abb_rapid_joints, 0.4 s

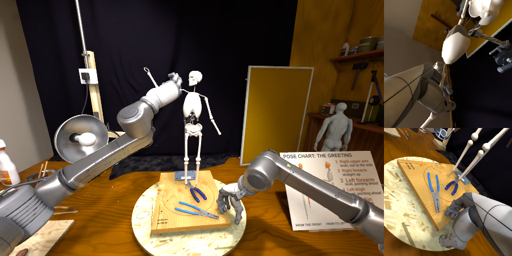R joints 59 53 -41 101 -112 78 -158, 612 -139 86, -8 -4 -100, 86 51 -9, 50, tips 13 18 134, 25 83 135, 7 86 135, -11 84 131. L joints 72 43 -42 92 -32 -24 14, 773 90 554, 90 14 41, 1 94 -35, 18, tips 15 -31 135, 23 -63 134, 6 -65 135, -11 -66 131. Torso joints 555. Base. Head 0 15. Camera 142 1 544, 97 0 -26, 0 -100 0
T_ROB_R: MoveAbsJ [58.9,52.6,-41.1,100.8,-112.4,78.2,-158.4], vmax, fine, tool0;
T_ROB_R: g_MoveTo 49.9;
T_ROB_R: Set_thumb [13.3,18.3,133.9];
T_ROB_R: Set_index [24.9,83.0,135.3];
T_ROB_R: Set_middle [6.5,85.7,135.1];
T_ROB_R: Set_ring [-11.2,84.4,131.4];
T_ROB_L: MoveAbsJ [72.2,42.8,-42.0,91.6,-32.2,-23.9,14.3], vmax, fine, tool0;
T_ROB_L: g_MoveTo 17.6;
T_ROB_L: Set_thumb [15.1,-30.5,135.5];
T_ROB_L: Set_index [22.8,-63.2,134.0];
T_ROB_L: Set_middle [6.3,-65.4,135.4];
T_ROB_L: Set_ring [-11.2,-66.2,131.4];
Set_torso [555.4];
Set_base [0.0,0.0,0.0];
Set_head [-0.1,15.0];

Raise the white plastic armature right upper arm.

T_ROB_R: MoveAbsJ [58.6,51.5,-42.9,98.6,-112.1,79.8,-159.4], vmax, fine, tool0;
T_ROB_R: g_MoveTo 51.2;
T_ROB_R: Set_thumb [13.1,18.3,133.9];
T_ROB_R: Set_index [23.8,84.7,136.3];
T_ROB_R: Set_middle [7.5,85.3,138.2];
T_ROB_R: Set_ring [-11.3,84.3,131.3];
T_ROB_L: MoveAbsJ [71.9,43.9,-42.2,89.9,-33.4,-16.7,12.7], vmax, fine, tool0;
T_ROB_L: g_MoveTo 0.3;
T_ROB_L: Set_thumb [17.0,-38.7,134.3];
T_ROB_L: Set_index [24.7,-55.6,132.7];
T_ROB_L: Set_ring [-11.2,-66.5,131.3];
Set_torso [553.3];
